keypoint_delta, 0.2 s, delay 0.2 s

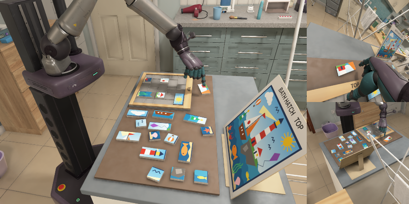R 164 509 878, 0 100 0, 69 0 -72, 63, tips 16 -5 125, 15 102 125, 7 44 74, -10 40 66, -21 39 60. Camera 579, -3 58 81, 100 5 0

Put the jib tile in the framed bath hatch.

R510500500506500511493500488t500497500i500500501m500500500r500500500l500500500
